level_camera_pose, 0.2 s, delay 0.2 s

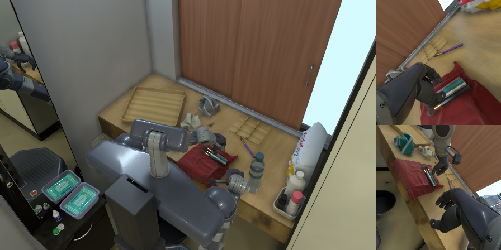R 179 1321 892, 1 100 8, 9 -9 99, 40, tips 15 19 124, 21 74 126, 4 74 125, -12 75 122, -28 77 109. L 145 1379 1149, -1 100 3, -69 1 -72, 26, tips 15 -27 124, 22 -67 126, 4 -67 125, -13 -67 122, -28 -70 109. Base. Camera 2235, -1 72 70, 100 1 0
R545830473501600508509491599040t500500500i500500500m500500500r500500500l500500500 L536845537499600503431501428026t500500500i500500500m500500500r500500500l500500500 B500500500

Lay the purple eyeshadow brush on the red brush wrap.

Rm500501501 L537843537499600503431501428026
